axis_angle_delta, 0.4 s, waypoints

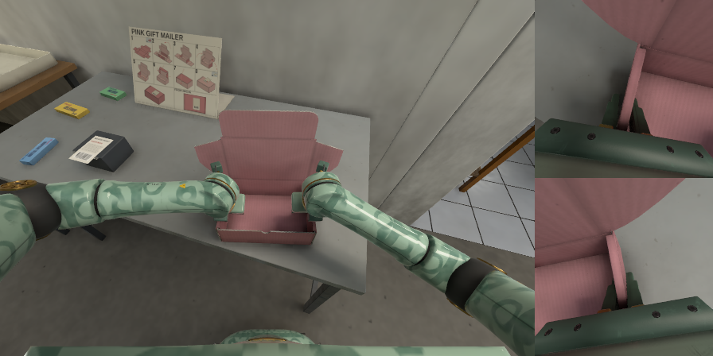R 461 -121 812, 40 -5 -91, -2 -100 5, 10. L 465 123 804, 39 10 -91, -1 -99 -11, 17. Base. Head 0 52. Camera 142 0 1358, 62 0 -79, 0 -100 0

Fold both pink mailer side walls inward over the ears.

right position: 0.1 0.0 -0.2; rotation: -0.99 0.07 -0.07 2.2; gripper: 0.0
left position: 0.1 0.2 -0.8; rotation: 0.59 -0.81 -0.03 1.6; gripper: 1.2
base: 0.0 0.0 0.0
